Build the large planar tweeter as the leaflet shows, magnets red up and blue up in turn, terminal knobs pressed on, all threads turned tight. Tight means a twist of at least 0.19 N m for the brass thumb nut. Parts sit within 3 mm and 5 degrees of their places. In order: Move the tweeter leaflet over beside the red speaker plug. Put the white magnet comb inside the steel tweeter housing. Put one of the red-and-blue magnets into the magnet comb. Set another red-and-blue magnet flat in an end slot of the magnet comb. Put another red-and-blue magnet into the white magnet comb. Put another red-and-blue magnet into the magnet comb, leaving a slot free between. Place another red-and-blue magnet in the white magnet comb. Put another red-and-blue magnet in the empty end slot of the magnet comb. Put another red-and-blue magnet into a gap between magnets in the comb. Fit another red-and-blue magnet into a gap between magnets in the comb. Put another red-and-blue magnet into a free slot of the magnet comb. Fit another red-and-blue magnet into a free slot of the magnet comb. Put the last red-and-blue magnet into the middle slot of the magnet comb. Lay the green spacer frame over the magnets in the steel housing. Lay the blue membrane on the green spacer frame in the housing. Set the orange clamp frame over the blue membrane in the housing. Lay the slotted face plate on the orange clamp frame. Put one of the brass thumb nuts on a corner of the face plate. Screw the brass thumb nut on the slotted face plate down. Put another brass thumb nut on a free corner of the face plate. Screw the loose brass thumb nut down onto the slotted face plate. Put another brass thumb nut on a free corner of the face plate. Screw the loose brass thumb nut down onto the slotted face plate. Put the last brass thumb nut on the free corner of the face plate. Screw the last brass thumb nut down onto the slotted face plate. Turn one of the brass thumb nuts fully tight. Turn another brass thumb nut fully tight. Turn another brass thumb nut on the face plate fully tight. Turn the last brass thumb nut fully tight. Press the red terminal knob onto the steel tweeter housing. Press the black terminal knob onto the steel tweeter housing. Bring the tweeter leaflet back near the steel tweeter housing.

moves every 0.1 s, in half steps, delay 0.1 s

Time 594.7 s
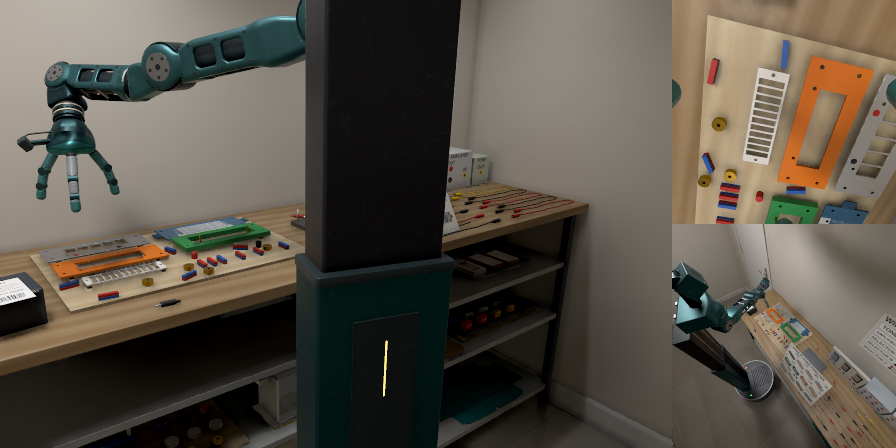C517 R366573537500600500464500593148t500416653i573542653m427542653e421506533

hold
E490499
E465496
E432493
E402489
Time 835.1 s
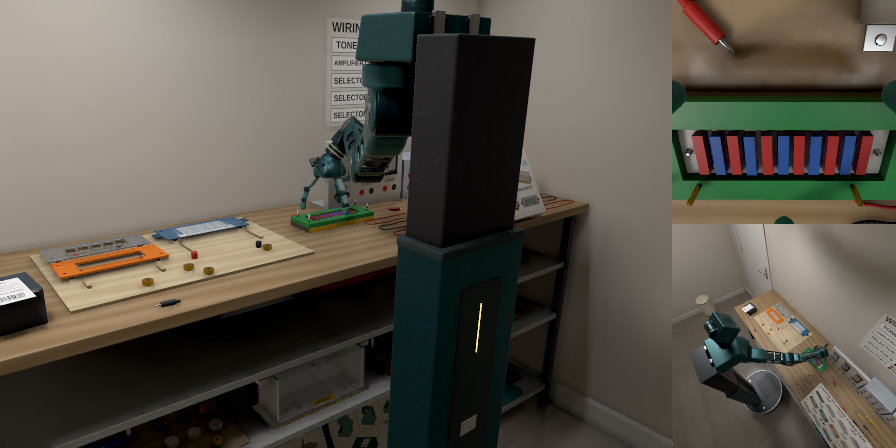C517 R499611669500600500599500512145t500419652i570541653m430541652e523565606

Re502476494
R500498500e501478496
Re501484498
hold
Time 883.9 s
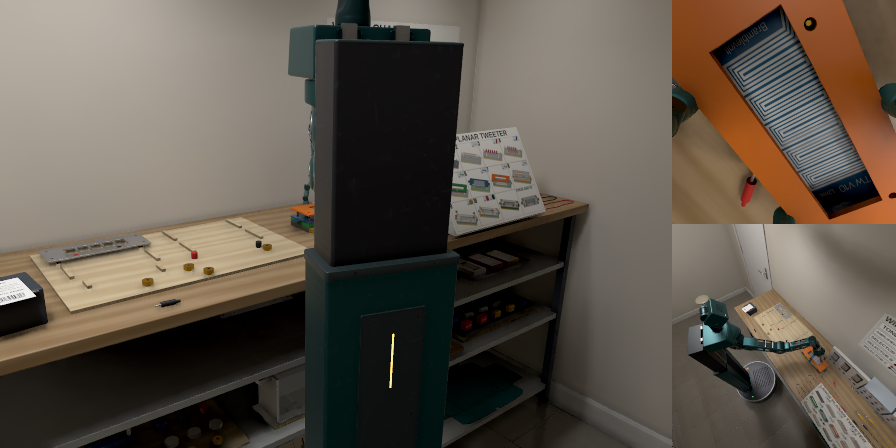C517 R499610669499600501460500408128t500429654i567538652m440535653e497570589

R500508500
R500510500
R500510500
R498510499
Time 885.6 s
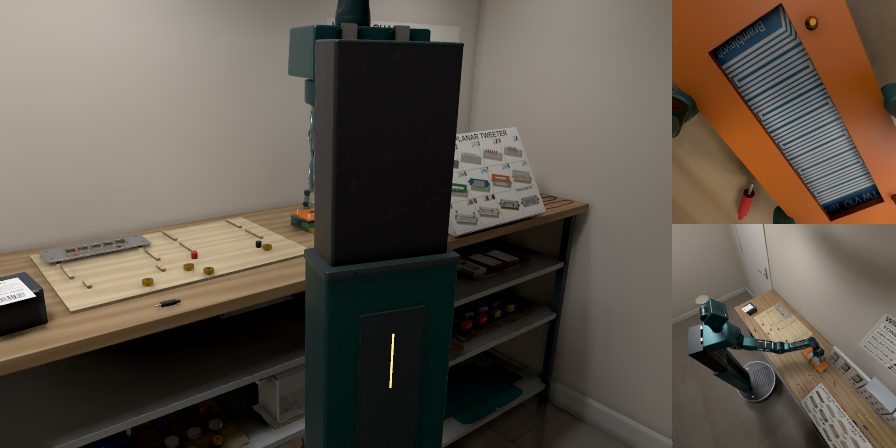C517 R499614669499600501460500408126t500430654i567539652m442534654e497571588

R501504498
R501508498
R500512500
R500512500
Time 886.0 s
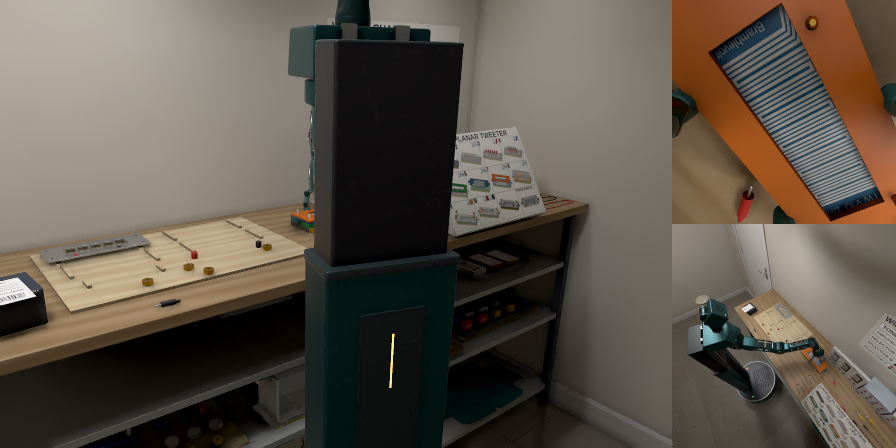C517 R499615669499600501460501408126t500430654i567539652m442533654e498571588

hold
hold
R499500502
hold
hold
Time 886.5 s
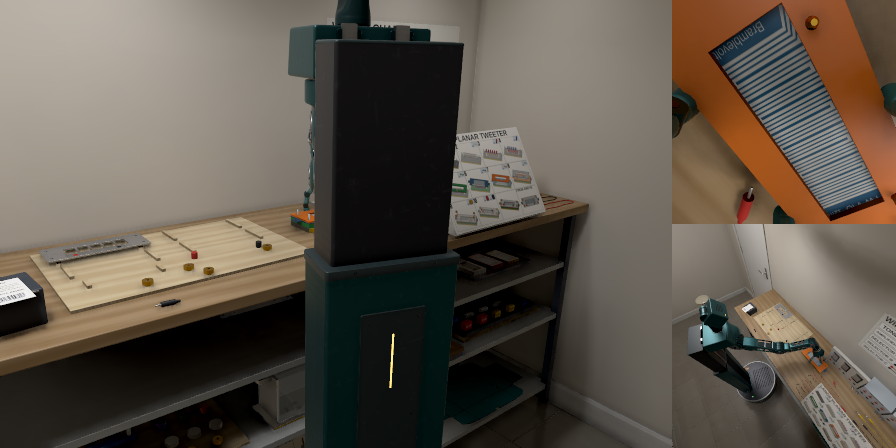C517 R499615669498600501460500408126t500430654i567539652m442533654e497571588

hold
hold
R500500500
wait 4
Rt500501500i488493503m504498501
Rt500496500i495497503m497502501
Rt500492499i500500501m491505499
Rt500492498i501501500m490506498
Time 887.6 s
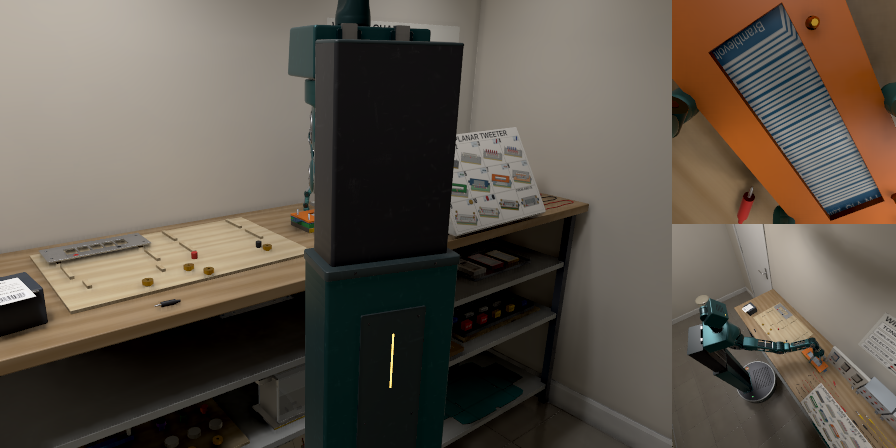C517 R499615669499600501460500408130t500427654i568539652m440535654e497571588

Rt500494499m491505498
Rm496502499
Rt500499500
hold
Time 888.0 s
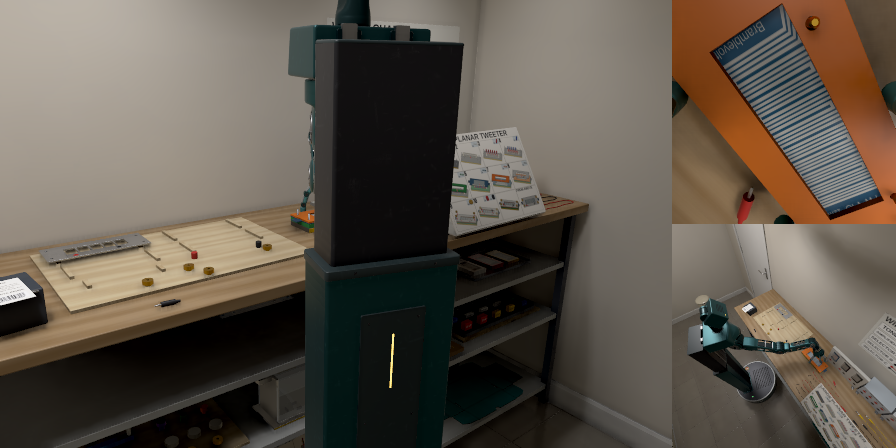C517 R499615669499600501460500408143t500420652i569540652m431540652e497571588

Rt500501500
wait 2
R500482500t500498500i501500501m499501500
R496462498500498500500
R477444499501492498500
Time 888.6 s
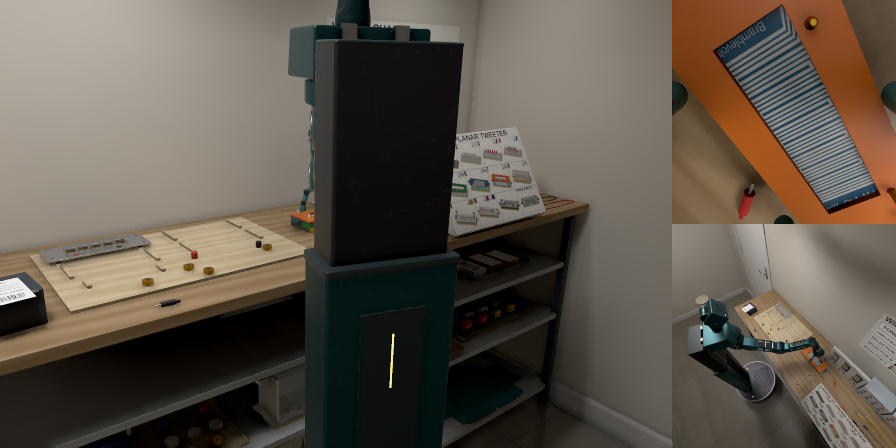C517 R498611669498600501460501408145t500419652i570541652m430540652e497570589

R453440497499482497500
R431458498499474497500
R419482500498470499500
R430498500498474499500
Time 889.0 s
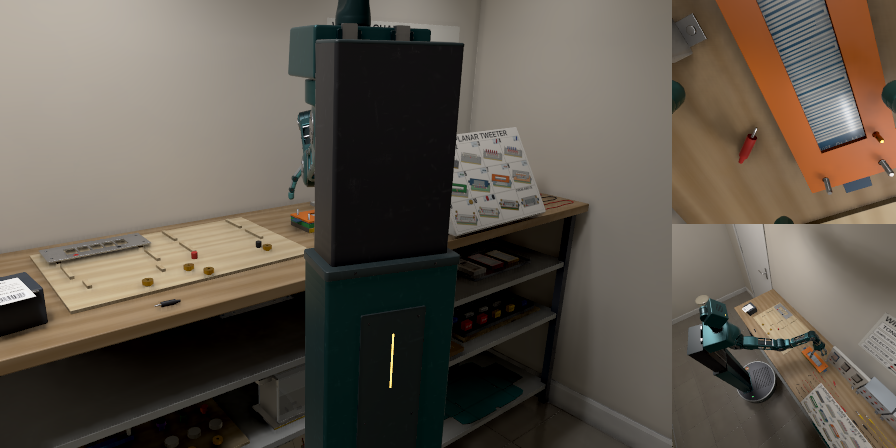C517 R487603669500600501474501403146t500419652i570540653m430541652e493567590

R454500502500482500500
R476500500
hold
R501500498500500500500
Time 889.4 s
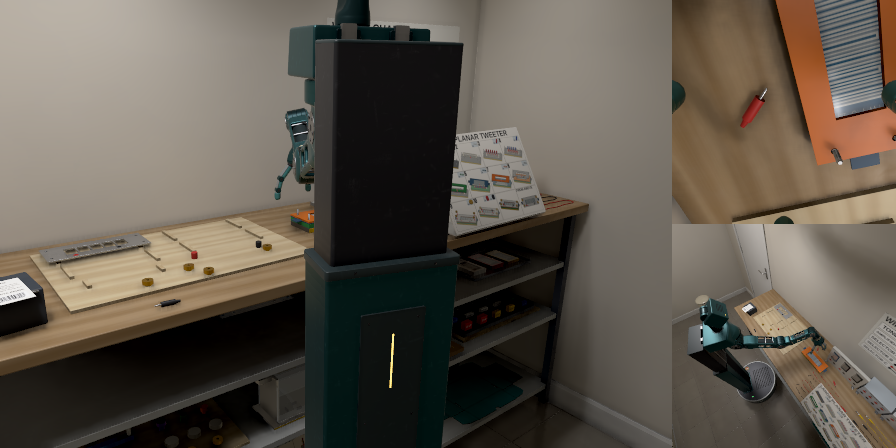C517 R478602669500600501485501401145t500419652i570540653m430541652e488565590

hold
B499500501
B493500510
R500500500 B483500527
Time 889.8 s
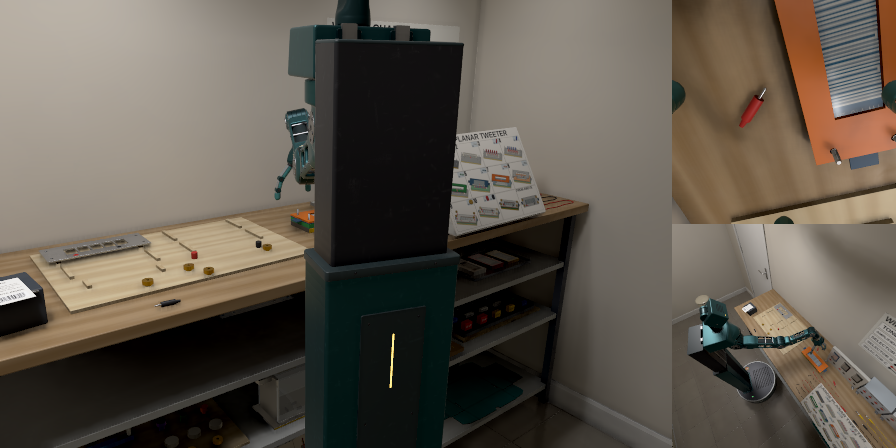C517 R477603668500600500486500401145t500419652i570540653m430541652e488565588

R497496497 B472499545
B464498558
R497494492 B460498563
B462498559
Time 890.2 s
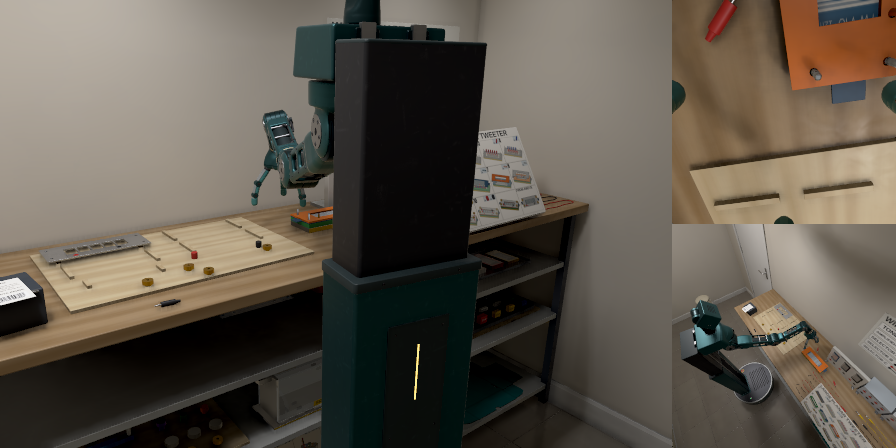C517 R456602647500600501501501400145t500419652i570540653m430541652e479565571

B468498551
B477499536
R501504506 B489499517
B499500509
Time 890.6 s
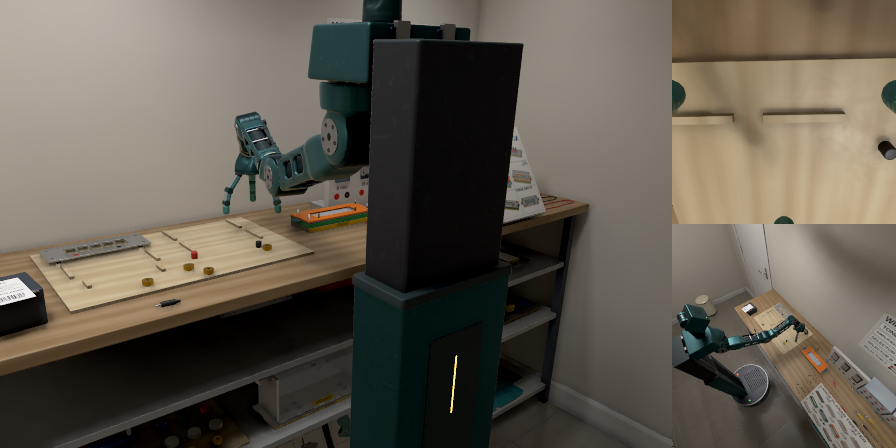C517 R444602630500600501513501401145t500419652i570540653m430541652e474565557

R501504506 B506500515
R497504503 B511500529
B515500543
R494500497 B518500556
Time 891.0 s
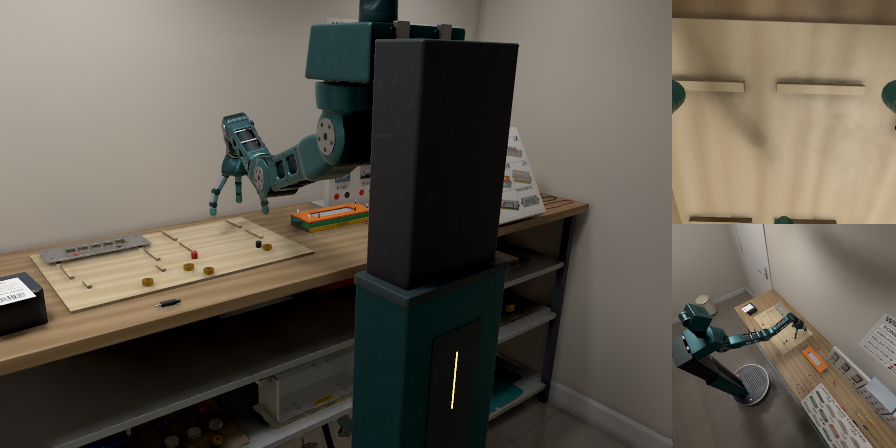C517 R429603627500600500521500402145t500419652i570540653m430541652e465565556

B521501565
B523501571
R497500500 B524501574
B524501574
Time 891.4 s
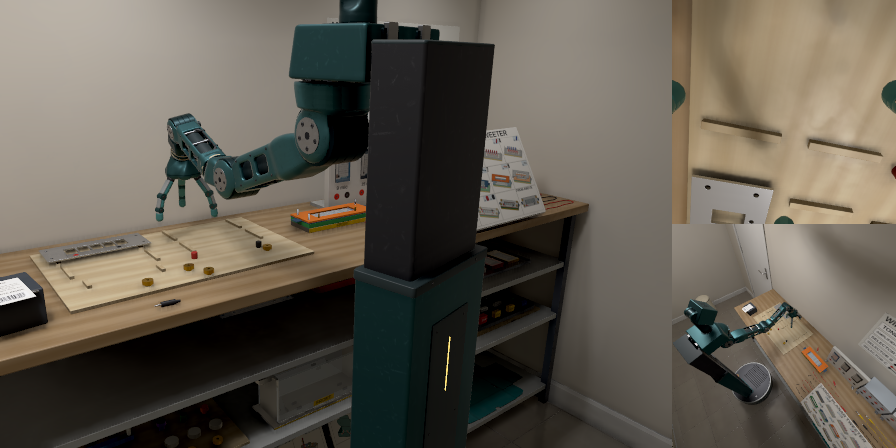C517 R391603612500600500540500409145t500419652i570540653m430541652e442565550

B523501572
B521501567
R502500499 B518501559
B515501548
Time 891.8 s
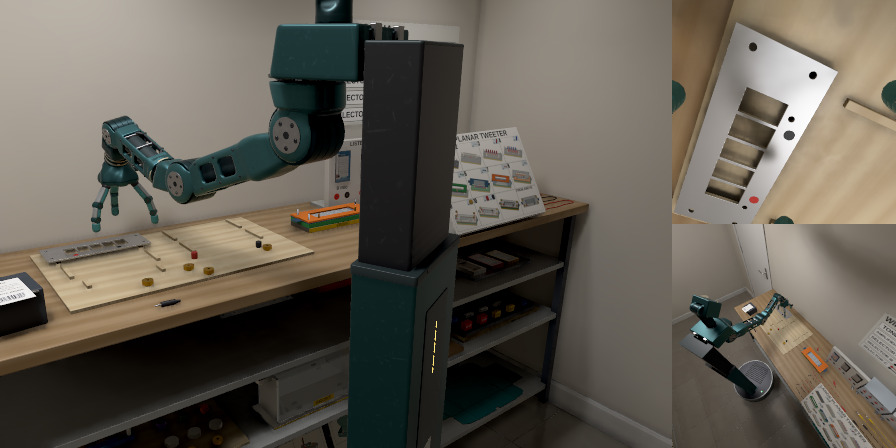C517 R359603589500600501558500419145t500419652i570540653m430541652e422565539

B512500534
R503498503 B507500520
hold
R505498503
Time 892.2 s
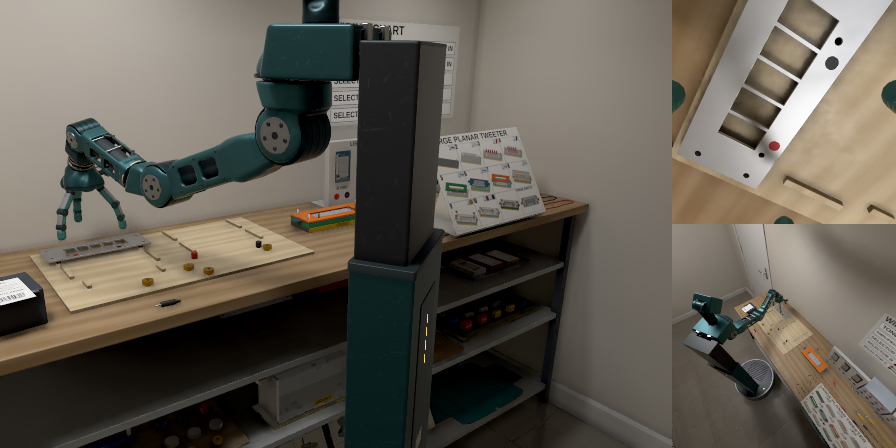C517 R349603580500600501564500423145t500419652i570540653m430541652e415565534

hold
hold
hold
hold
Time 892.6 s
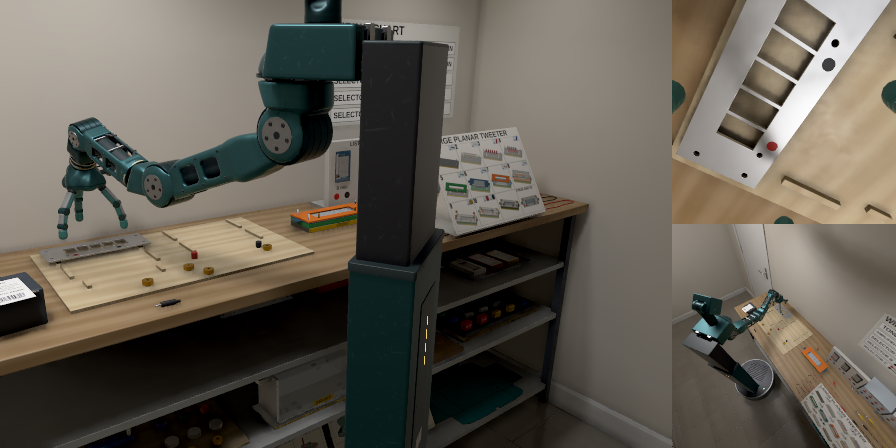C517 R350603580500600500563500423145t500419652i570540653m430541652e416565534

hold
hold
R511502515500502500500
R518506530500504500500
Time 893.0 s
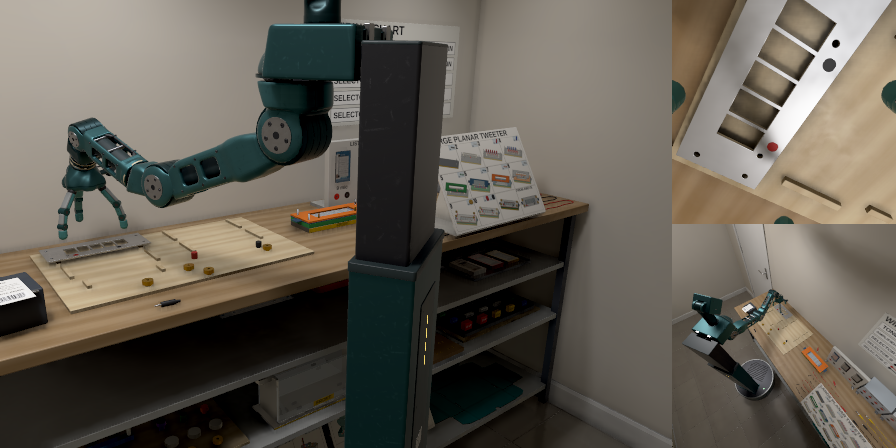C517 R351603582500600501563501422145t500419652i570540653m430541652e416565535

R515518527500504500500
R509526514
R504520505500502500500
hold
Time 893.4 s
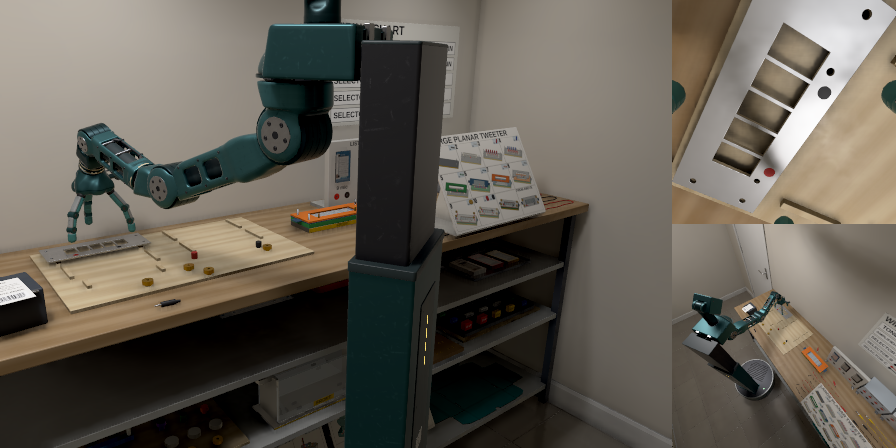C517 R353607585500600500561500421145t500419652i570540653m430541652e418567537

hold
hold
R497518497
R496536495500498500500
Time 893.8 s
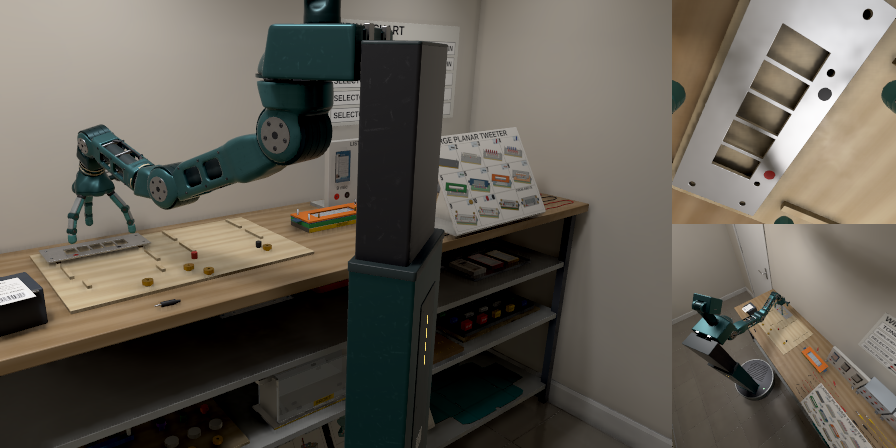C517 R353608585500600500561500421145t500419652i570540653m430541652e418567536

R496544495
R496540495
R499536496
R500528500
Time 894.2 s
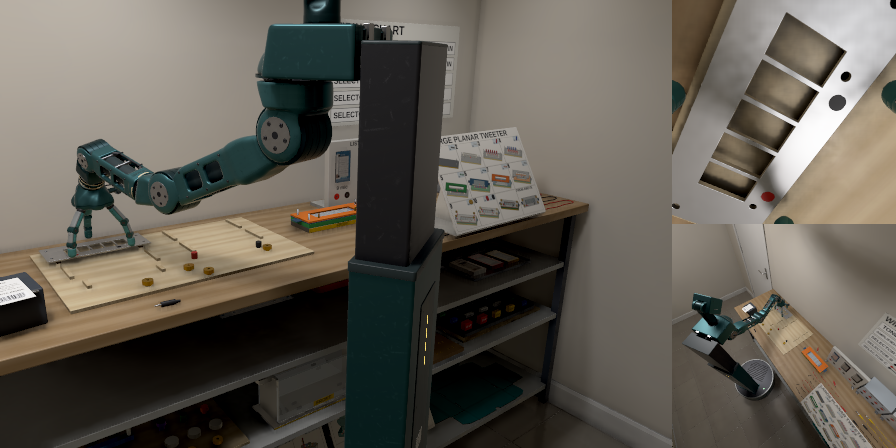C517 R352617584500600500562500421145t500419652i570540653m430541652e418570535

R501516502
R500506500
hold
Rt500504500i498499500m503498500
Rt500509500i493496500m508496500
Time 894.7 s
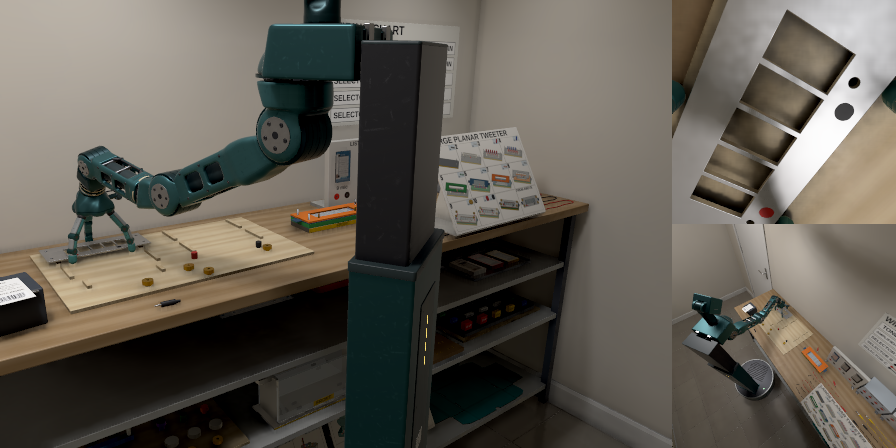C517 R352619584500600500562500421144t500420652i570540653m431540652e419570535

R500500500498500501500t500512500i491495500m511494500
Rt500503500i491495499m510494500
Rt500496500i490494500m498501500
Rt500502502i498499501m502499501
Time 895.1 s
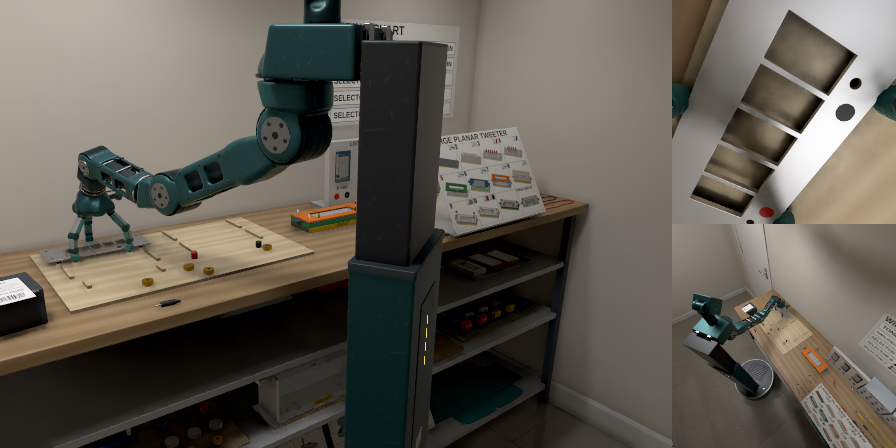C517 R352619584500600500562500421131t500423652i563536652m438536652e419570535

Rt500509503i498498502m506496502
R500500500t500512503i491495503m514492502
Ri488493502
hold
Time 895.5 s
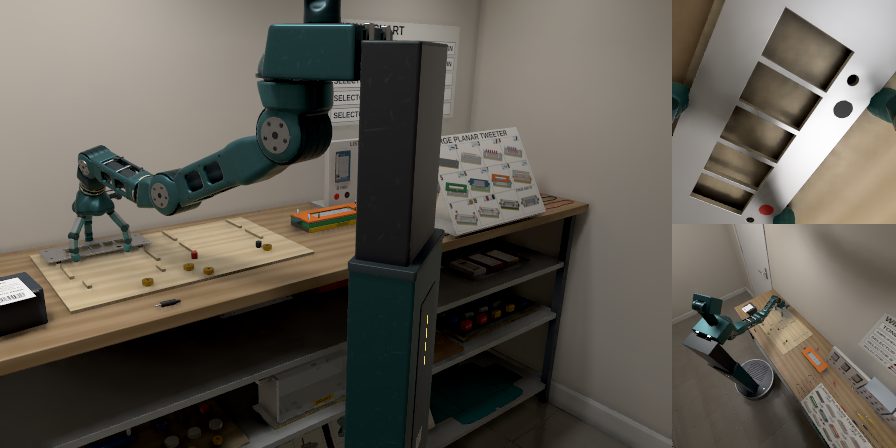C517 R352619584500600500562500421126t500422653i560534654m441534653e419570535

Ri491494501m509495501
Rt500511502i492495501m508496501
hold
R498498501
R500476500501504502500i493494501
R499452498501512502500i494494501
R497452492500534500500i495495501m507496501
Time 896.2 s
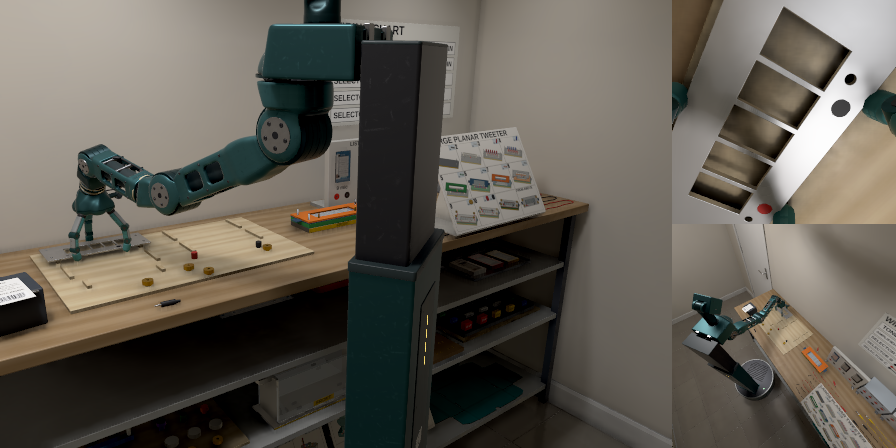C517 R352616584500600500560500420125t500421652i558533654m442533654e418569535

R497466486500556500500i495494501
R502480480500566500500i496494501
R503482478500568500500t501512502i496494501m506495501
R504480480503568503500t501512502i496493501m506495501
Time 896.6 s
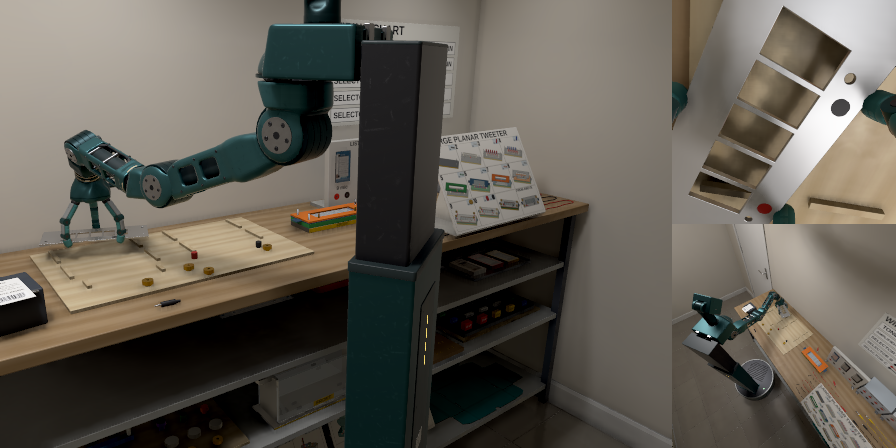C517 R352610581499600499522500403125t500421652i558533654m442533654e413563532

R502474482505566509500t501512502i496493501m506495501
R497468491508564516500i496493501m506495501
R486460496510562522500i496493501m506495501
R484458501508562525500t501512503i496492501m505495501
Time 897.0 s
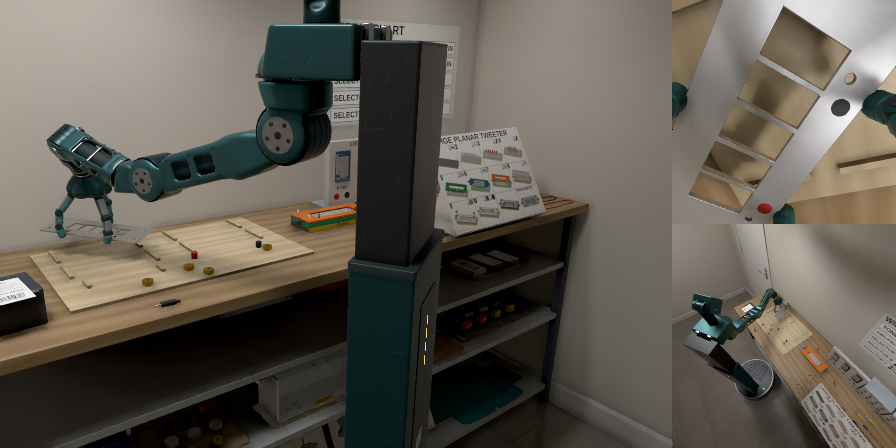C517 R352604578490599506473503404125t500421652i558533654m442533654e410559529

R485456505505560528500t501512502i497492500m505495500
R484452508504558530500t501512502i497492500m505495500
R484450510501558534500t501512502i497492500m505495500
R480448509498558537500t501512503i497492501m504495501
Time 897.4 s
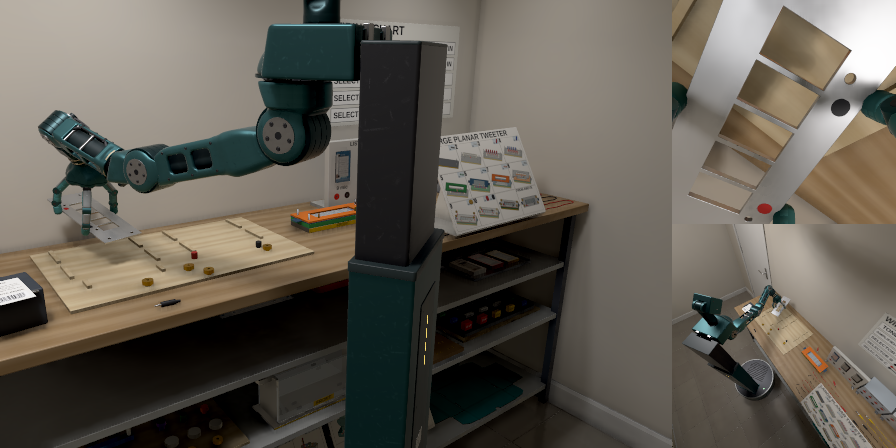C517 R347594580474595518433495426124t500421652i558533654m442533653e409554529

R478448510494554538500t501512503i497492501m504495501
R473454507491552541500t501512503i497492501m504495501
R467464503485550543500t501512503i497492501m504494501
R465478497480548542500t501512503i497492501m504494501
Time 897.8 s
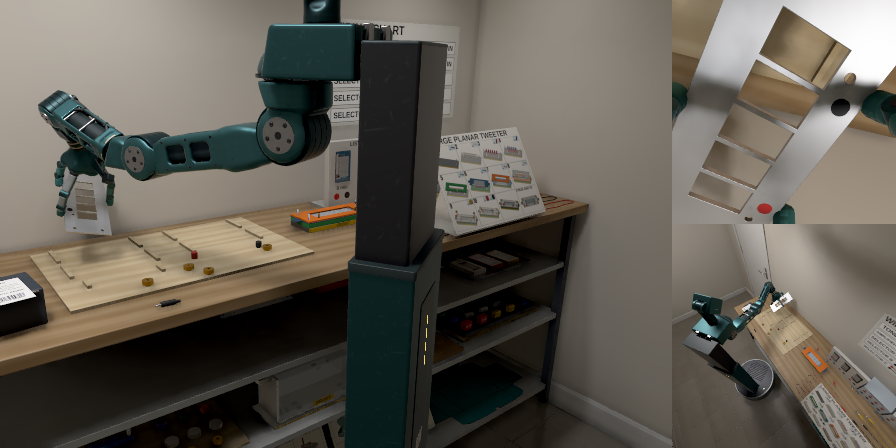C517 R341584582456585527414468460125t500421652i558533654m442533653e408549531

R464488493478548541500t501512502i497492500m504494500
R466498486473548539500t501513502i497492500m503494500
R470502480468548536500t501513502i497492500m503494500
R478504478465548533500t501513503i498492501m503494501
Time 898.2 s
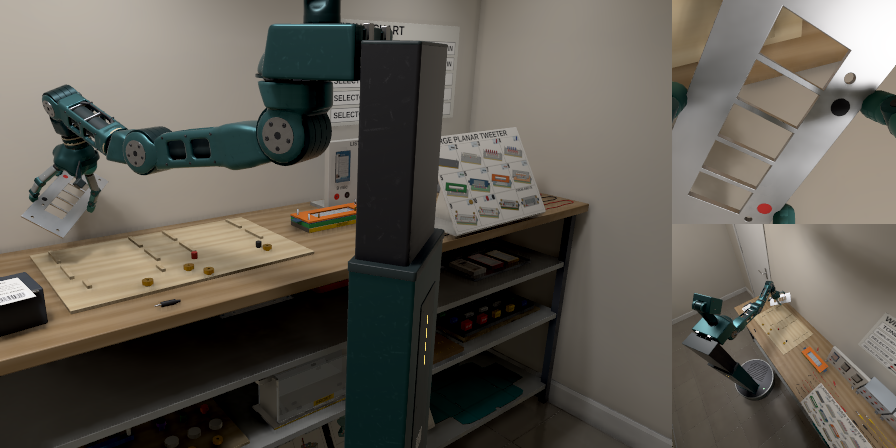C517 R333582580442575531421439500124t500421652i557533654m442533653e409548533

R482502477463548527500t501513503i498492501m503494501
R483494474460548524500t501513503i497493501m503494501
R487482473456548521500t501513503i497492501m503493501
R492476469455548517500t501513503i497493501m503493501
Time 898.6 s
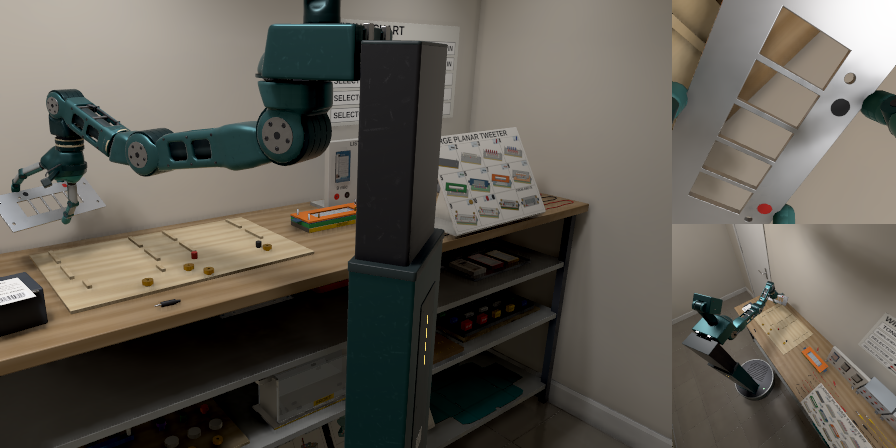C517 R329581574439572532443432545125t500421652i557533654m442533653e409548534

R496476468454546513500t501513503i497493501m503493501
R501480464452546508500t501513502i497493500m503493500
R507484464450546502500t501513502i497493500m502493500
R511492465450546496500t501513502i497493500m502493500
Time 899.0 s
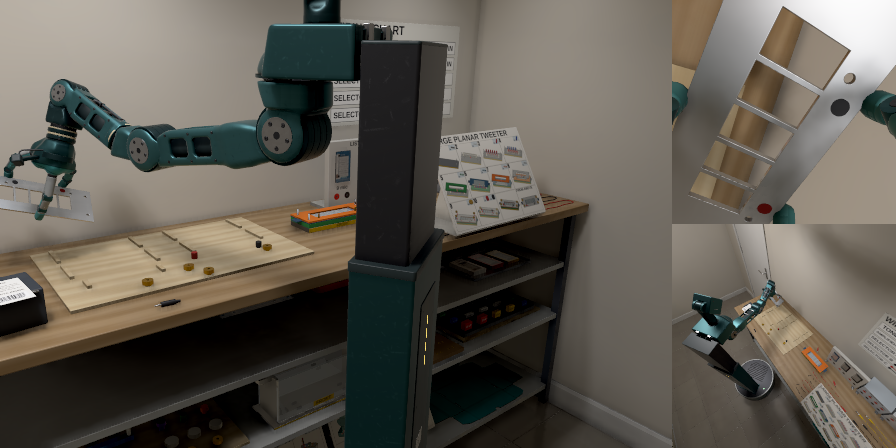C517 R328577566444578527471451582124t500421652i557533654m442533653e410546535

R516502467451546491500t501513503i498493501m502492501
R520512472454548488500t501513503i497493501m502492501
R523520480459550484500t501513503i497493501m502492501
R521524489463552483500t501512503i497493501m502492501
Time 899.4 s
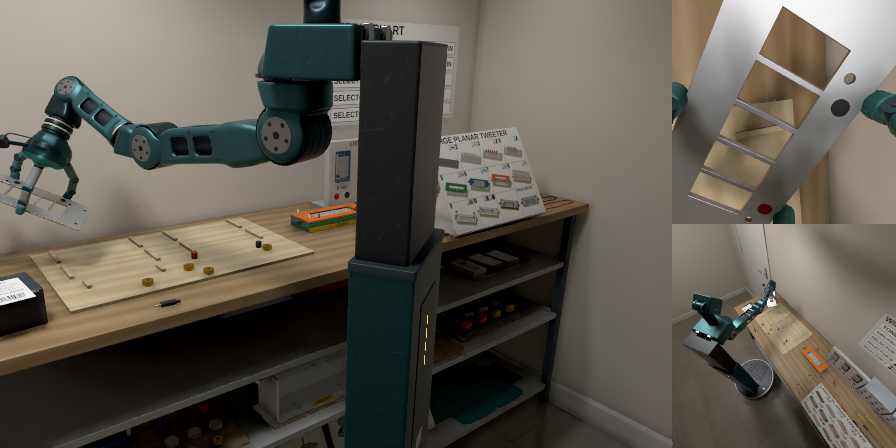C517 R332579559458590515503485599125t500421652i557533654m442534653e411547537

R518526492466556482500t501512503i497493501m502492501
R515520495470558480500t501513502i497493500m502492500
R513512494474558479500t501513502i497493500m502492500
R518510490478560478500t501512502i497493501m502492501
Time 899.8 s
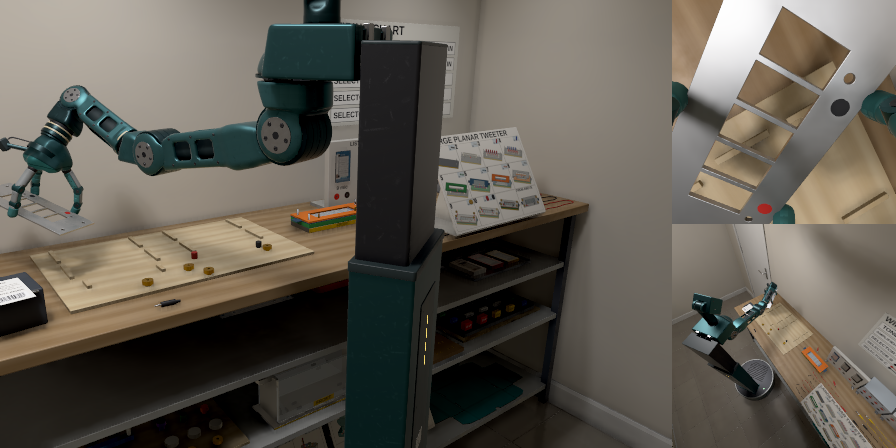C517 R336584558476597506544505590125t500421653i557533654m442534653e411549537

R525508481482560479500t501512502i497493501m502492501
R535504473489562479500t501512502i497493501m502492501
R538500468491564480500t501512503i497493501m502492501
R527494472494566487500t501512503i497493501m502492501
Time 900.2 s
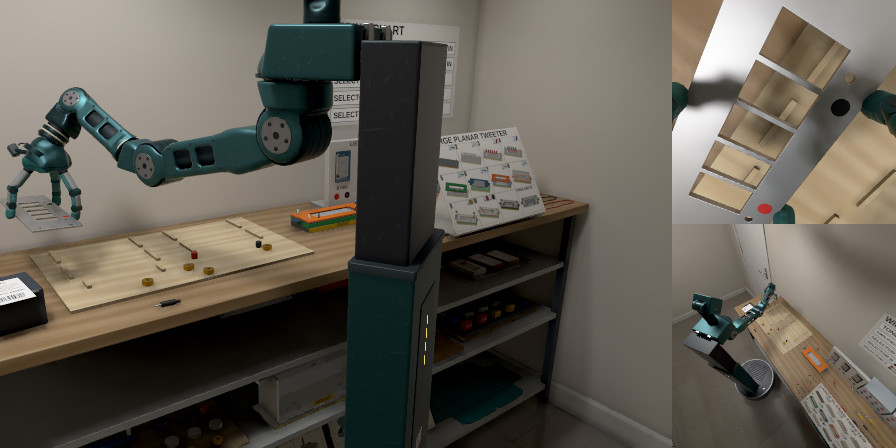C517 R343586553494600501580504559125t500421652i558533654m442534653e412559533

R509488478496566495500t501513503i497493501m502492501
R501486483499566498500t501513502i497493500m502492500
R497488484499564498500t501513502i497493500m502492500
R497488486500552500500t501512502i497493500m502492500
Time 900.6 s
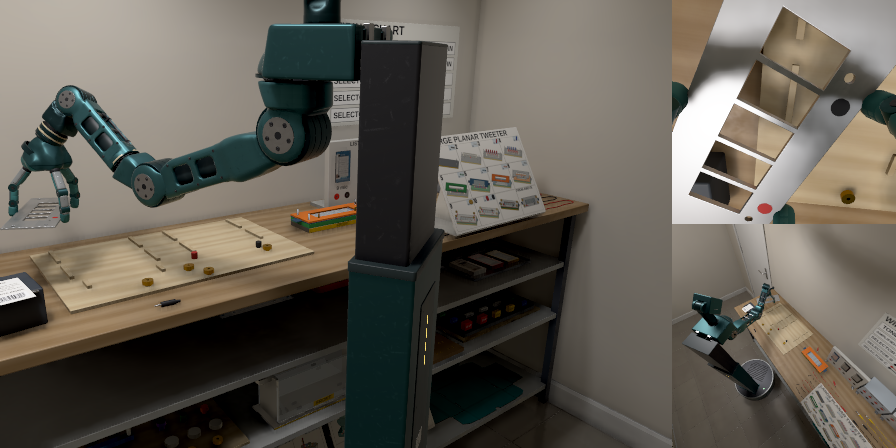C517 R345584549499600500599501513125t500421652i557533654m442533653e412565527

R499490490500536500500t501512503i497493501m502492501
R501494496500518500500t501513503i497493501m502492501
Rt501513503i497493501m502492501
Rt501513503i497493501m502492501
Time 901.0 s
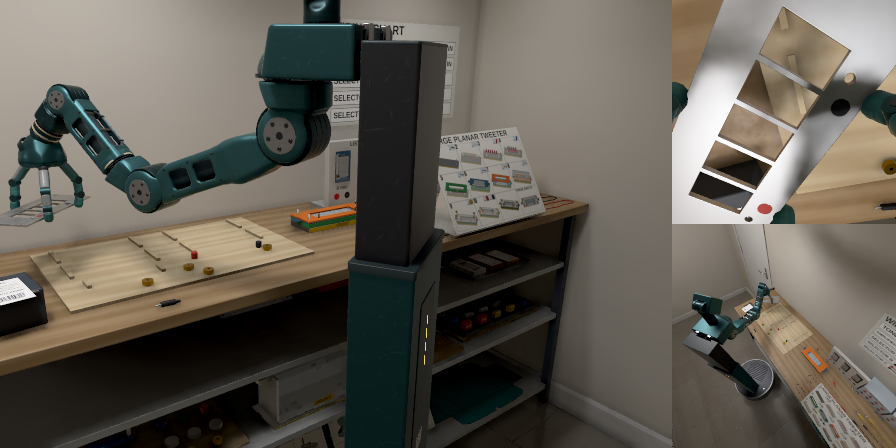C517 R345582547499600500599501490125t500421653i558533654m442534653e411565525

R500500500500500500500t501512502i497493500m502492500
Rt501512502i497493500m502492500
Rt501513502i497493500m502492500 B500500501
Rt501513502i497493501m502492501 B500500508
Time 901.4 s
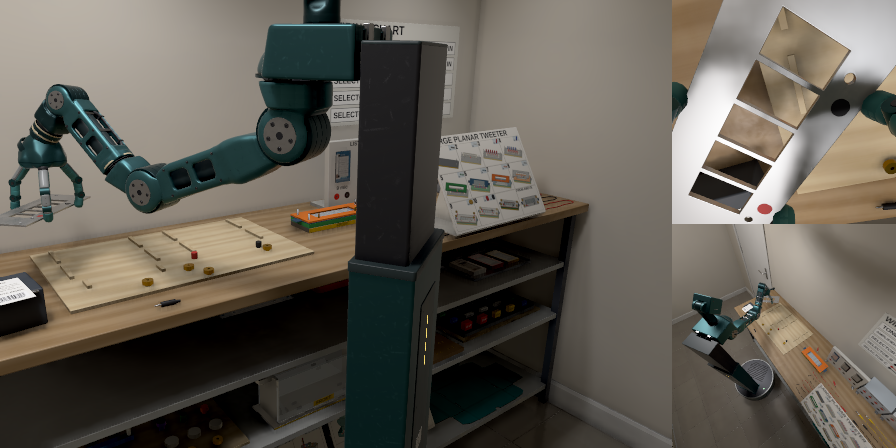C517 R344582547499600500599501490125t500421652i557533653m442533653e411565525

Rt501513502i497493501m502492501 B500500522
R499498498t501512503i497493501m502492501 B500500538
R498498494t501512503i497493501m502492501 B500500551
Rt501512503i497493501m502492501 B500500562
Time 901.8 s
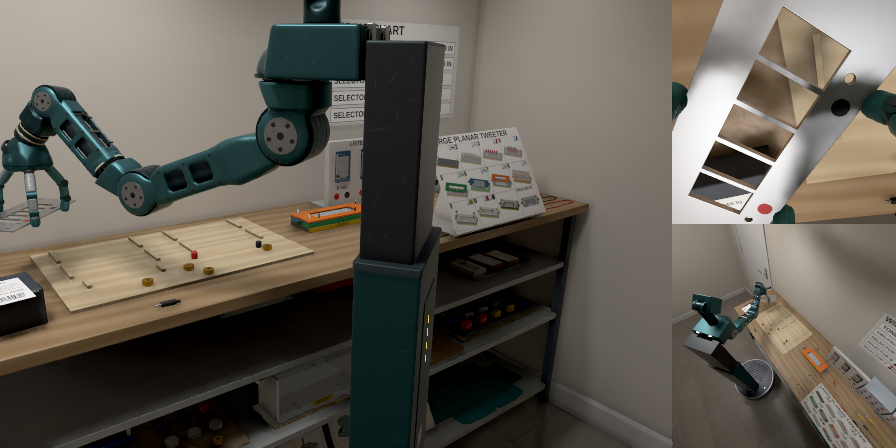C517 R339582531499600500600501500125t500421652i558533654m442533653e407565515

Rt501513503i497493501m502492501 B500500568
R502498498t501513502i497493500m502492500 B500500571
Rt501513502i497493500m502492500 B500500570
Rt501512502i497493500m502492500 B500500565
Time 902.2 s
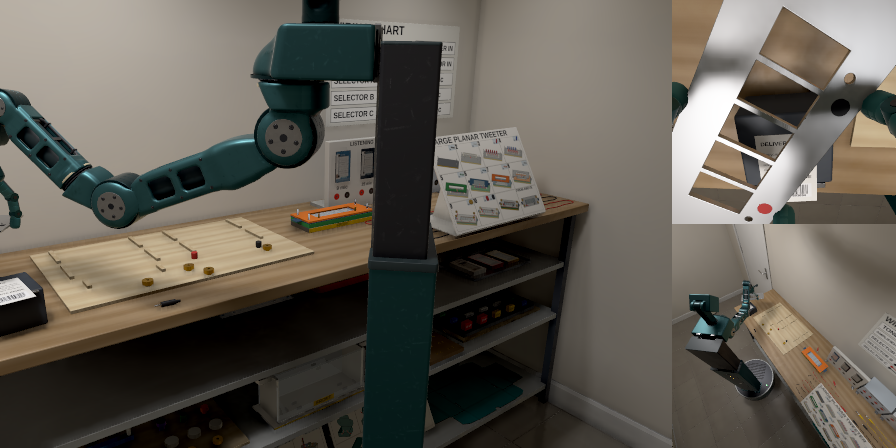C517 R334582495499600500598501521125t500421652i557533654m442533653e404565494

Rt501512503i497493501m502492501 B500500557
R500498502t501512502i497493501m502492501 B500500546
R500498504t501513502i497493501m502492501 B501500532
Rt501513503i497493501m502492501 B501500516
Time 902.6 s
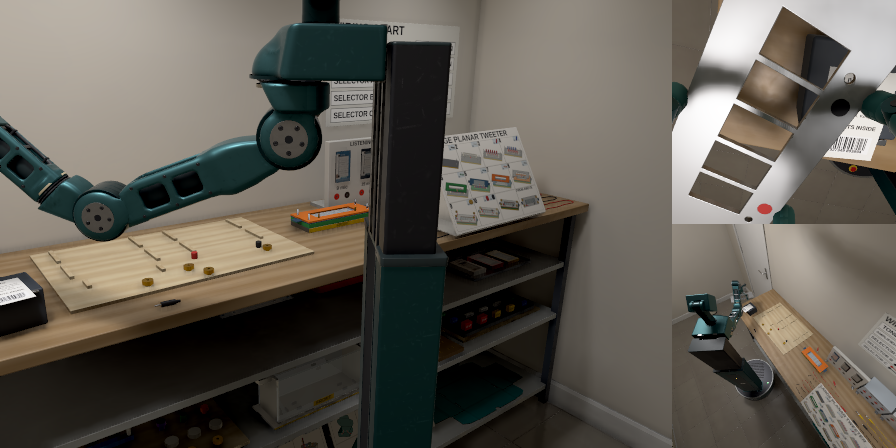C517 R334582470499600500594501535125t500421652i557533654m442534653e403565480

R499498506t501512503i497493501m502492501 B497500504
Rt501512503i497493501m502492501 B487500499
Rt501513502i497493500m502492500 B475500498
Rt501513502i497493500m502492500 B464500498
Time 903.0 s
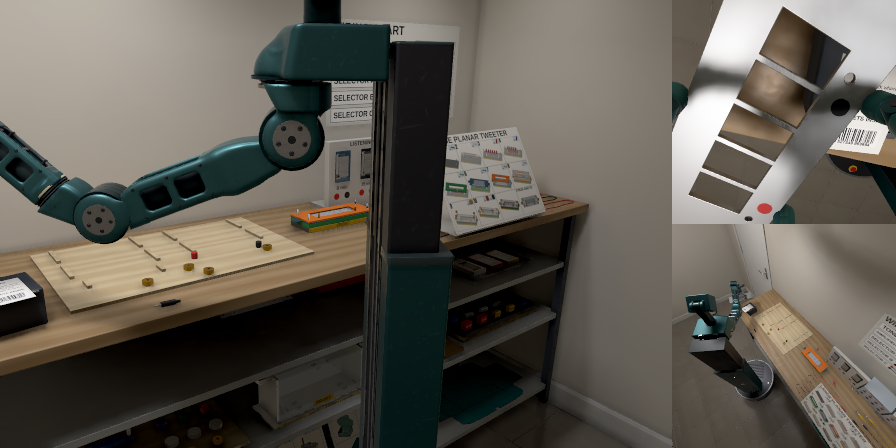C517 R337583470500600499593500536125t500421653i557533654m442533654e406565480

Rt501513502i497493500m502492500 B454500499
Rt501512503i497493501m502492501 B446500499
Rt501512503i497493501m502492501 B440500499
Rt501513503i497493501m502492501 B437500499
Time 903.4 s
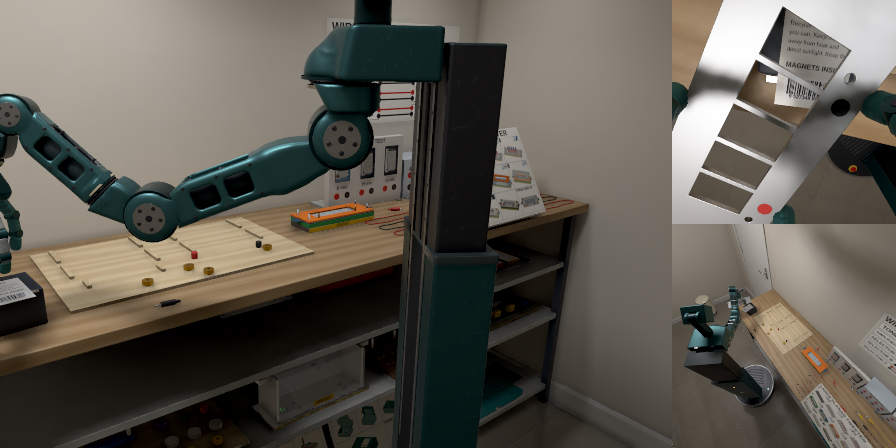C517 R358582472499600499593501536125t500421652i557533654m442533653e424565482

Rt501513502i497493501m502492501 B435500500
Rt501513502i497493501m502492501 B437500500
Rt501512503i497493501m502492501 B441500500
Rt501512503i497493501m502492501 B448500500
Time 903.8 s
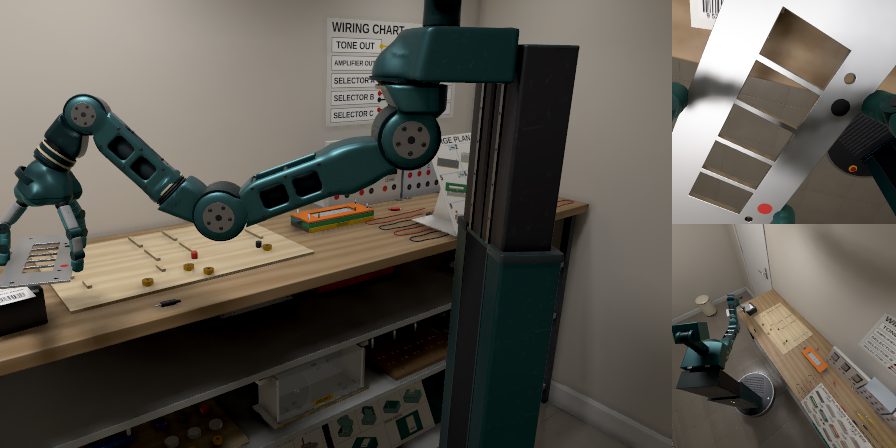C517 R390582475499600499593501536125t500421652i558533654m442534654e458565485

Rt501512502i497493500m502492500 B456500500
Rt501513502i497493500m502492500 B466500500
Rt501513502i497493500m502492500 B478500500
Rt501513503i497493501m502492501 B490500500
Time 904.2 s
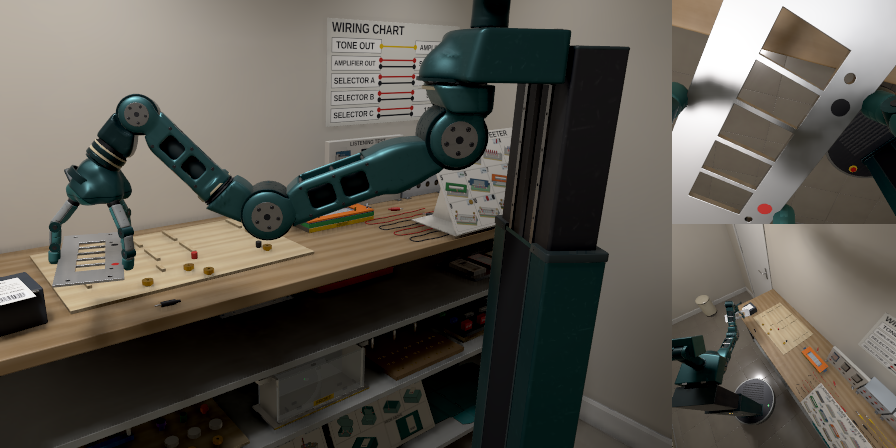C517 R405582476499600499593501536125t500421652i557533654m442533653e474565486

Rt501512503i497493501m502492501 B498500498
Rt501512503i497493501m502492501 B500500492
Rt501513503i497493501m502492501 B500500483
Rt501513502i497493501m502492501 B500500475
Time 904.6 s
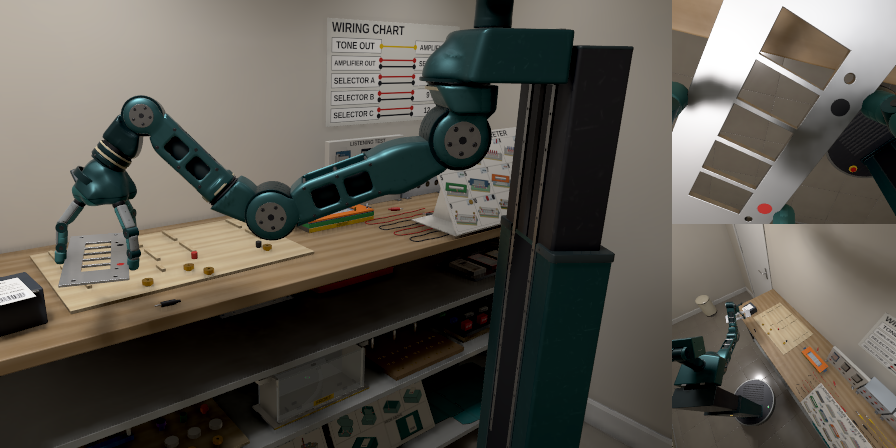C517 R404583481499600500594501533125t500421653i557533654m442533653e474565489

R506494505t501513502i497493501m502492501 B500500467
Rt501512502i497493500m502492500 B500500460
Rt501512502i497493500m502492500 B500500453
R498500502t501512502i497493500m502492500 B500500446
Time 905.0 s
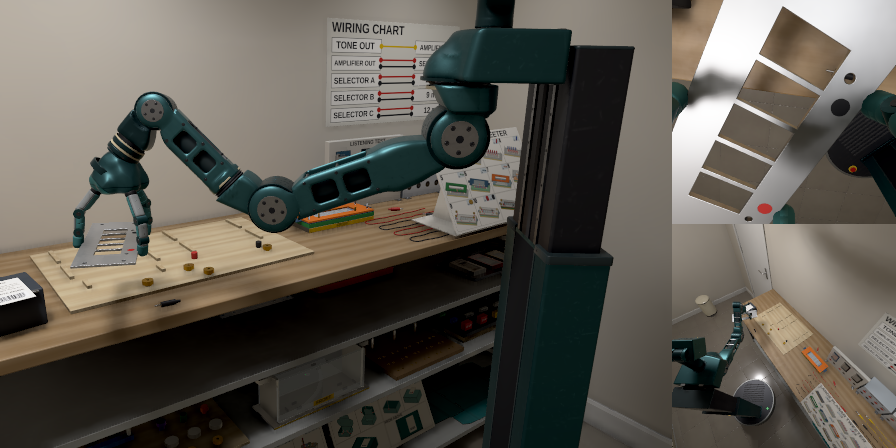C517 R405582498499600500597501524125t500421652i557533654m442533653e474565497

R500498502500502500500t501513503i497493501m502492501 B500500440
Rt501513503i497493501m502492501 B500500435
Rt501513503i497493501m502492501 B500500431
Rt501512503i497493501m502492501 B500500427
